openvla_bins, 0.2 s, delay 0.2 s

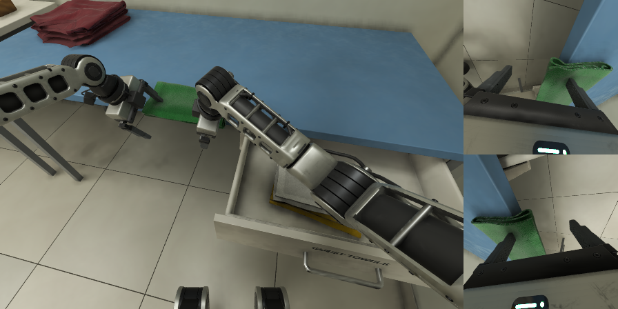R -64 -81 596, -17 21 96, -20 95 -24, 110. L -236 -111 621, 34 30 89, 21 -95 24, 110. Base. Head 0 52. Camera 1221, 0 -62 -79

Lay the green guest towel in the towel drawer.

129 126 130 147 131 126 240 129 126 130 147 131 125 241 128 128 128 128 128
